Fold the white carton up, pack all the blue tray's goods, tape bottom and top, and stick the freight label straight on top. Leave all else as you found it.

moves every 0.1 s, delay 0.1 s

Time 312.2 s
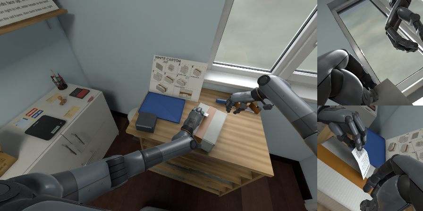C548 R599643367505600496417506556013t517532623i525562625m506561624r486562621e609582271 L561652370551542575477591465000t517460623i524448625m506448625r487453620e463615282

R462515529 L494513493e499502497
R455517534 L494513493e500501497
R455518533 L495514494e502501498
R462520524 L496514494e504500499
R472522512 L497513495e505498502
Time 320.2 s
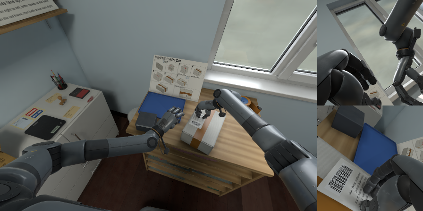C548 R566667375505600497417506555012t517532623i525559623m506561624r486562621e590593281 L528641357560550563466587464024t517474624i525433625m506433624r486433621e414603288

R493504487
R493504487i500504502e510503490
R493504488
R494504488i500504502
R493505487i500505501
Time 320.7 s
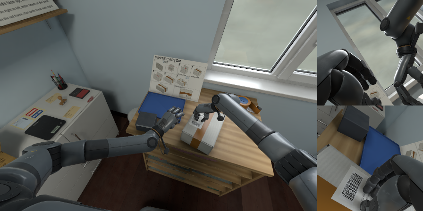C548 R562667369505600497417506555013t517532624i525560625m506561624r486562621e595595275 L528641357560550563466587464024t517474624i525433625m506433624r486433621e414603288

R493505487
R493505487
R493505487
R494505489
R496505492
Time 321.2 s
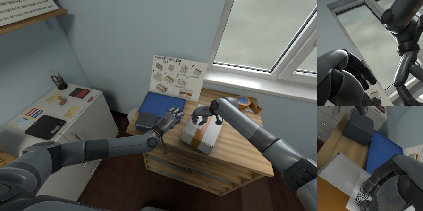C548 R559667364505600497417506555013t517532624i525561624m506561624r486562621e599596271 L528641357560550563466587464024t517474624i525433625m506433624r486433621e414603288

hold
R499504497i500504502
R499500498
R500495498
R501485498i500504501
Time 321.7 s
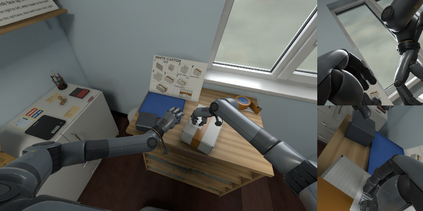C548 R559666362505600496417506555015t517532624i525564626m506561624r486562621e599596269 L528641357560550563466587464024t517474624i525433625m506433624r486433621e414603288

R504475498t500498500i500501499m500503500r500502500
R514471493t500492500i501505498m500508500r499508500
R525471487t500487500i501510499m500513500r499510500
R538473481t500484500i501514499m500515500r499515500
R548475477i501510500m500511500
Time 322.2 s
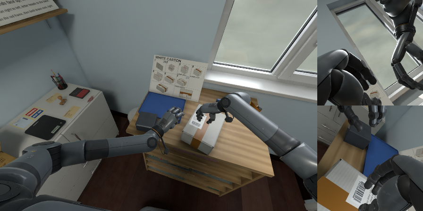C548 R569652357506600497417507555038t517520624i526574625m506574624r485573621e610591262 L528641357560550563466587464024t517474624i525433625m506433624r486433621e414603288

R553476476
R554476475
R551476475r500501500e522477474
R547478478e518477477
R535483483
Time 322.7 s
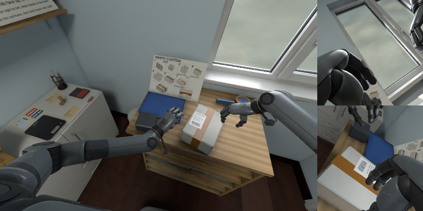C548 R597639344505600497417506555050t516513624i527579625m506580624r484580621e622580247 L528641357560550563466587464024t517474624i525433625m506433624r486433621e414603288

R523490489
R511496495
hold
R500500501500500499500
hold
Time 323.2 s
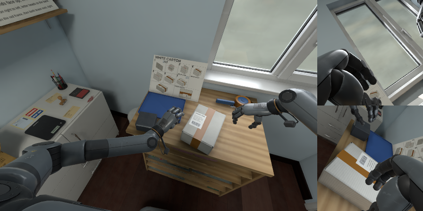C548 R603636341506600496417507555050t516513624i527579625m506580624r484580621e624577244 L528641357560550563466587464024t517474624i525433625m506433624r486433621e414603288

hold
hold
hold
hold
hold
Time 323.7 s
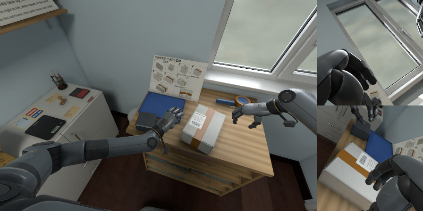C548 R603636341506600496417507555050t516513624i527579625m506580624r484580621e624577245 L528641357560550563466587464024t517474624i525433625m506433624r486433621e414603288

hold
hold
hold
hold
hold
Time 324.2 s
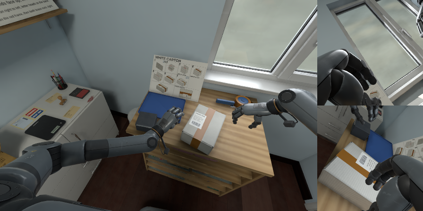C548 R603636341506600496417507555050t516513624i527579625m506580624r484580621e624577244 L528641357560550563466587464024t517474624i525433625m506433624r486433621e414603288

done
